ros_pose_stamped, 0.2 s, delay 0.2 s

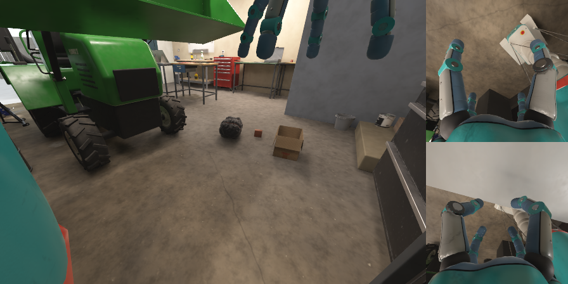R 378 -238 1012, 0 0 -100, -92 39 0, 64, tips 0 -39 123, 39 0 123, 0 39 123, -39 0 123. L 369 139 1005, 0 1 -100, -1 -100 -1, 126, tips 0 73 123, 73 0 123, 0 -73 123, -73 0 123. Base. Head 43 29. Camera 143 63 997, 64 60 -48, 68 -73 0
right_pose: {position: {x: 0.3777, y: -0.2376, z: 1.0118}, orientation: {x: -0.555, y: 0.832, z: 0.001, w: 0.003}}
right_gripper: {position: 0.0643}
right_thumb: {thumb_x: 0.0000, thumb_y: -0.0386, thumb_z: 0.1228}
right_index: {index_x: 0.0392, index_y: 0.0000, index_z: 0.1227}
right_middle: {middle_x: 0.0000, middle_y: 0.0391, middle_z: 0.1226}
right_ring: {ring_x: -0.0386, ring_y: 0.0000, ring_z: 0.1229}
left_pose: {position: {x: 0.3689, y: 0.1395, z: 1.0052}, orientation: {x: -1.000, y: 0.006, z: 0.002, w: 0.003}}
left_gripper: {position: 0.1261}
left_thumb: {thumb_x: 0.0000, thumb_y: 0.0728, thumb_z: 0.1227}
left_index: {index_x: 0.0729, index_y: 0.0000, index_z: 0.1233}
left_middle: {middle_x: 0.0000, middle_y: -0.0727, middle_z: 0.1230}
left_ring: {ring_x: -0.0727, ring_y: 0.0000, ring_z: 0.1232}
base: {forward: 0.0000, left: 0.0000, turn_left: 0.000}
head: {pan: 0.751, tilt: 0.500}

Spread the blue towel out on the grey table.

right_pose: {position: {x: 0.3789, y: -0.2383, z: 1.0111}, orientation: {x: -0.555, y: 0.832, z: 0.001, w: 0.003}}
right_gripper: {position: 0.0645}
right_thumb: {thumb_x: 0.0000, thumb_y: -0.0389, thumb_z: 0.1229}
right_index: {index_x: 0.0395, index_y: 0.0000, index_z: 0.1227}
right_middle: {middle_x: 0.0000, middle_y: 0.0394, middle_z: 0.1226}
right_ring: {ring_x: -0.0390, ring_y: 0.0000, ring_z: 0.1229}
left_pose: {position: {x: 0.3700, y: 0.1387, z: 1.0049}, orientation: {x: -1.000, y: 0.006, z: 0.003, w: 0.003}}
left_thumb: {thumb_x: 0.0000, thumb_y: 0.0732, thumb_z: 0.1234}
left_index: {index_x: 0.0728, index_y: 0.0000, index_z: 0.1233}
left_middle: {middle_x: 0.0000, middle_y: -0.0731, middle_z: 0.1234}
left_ring: {ring_x: -0.0724, ring_y: 0.0000, ring_z: 0.1234}
base: {forward: 0.1088, left: 0.0004, turn_left: -0.016}
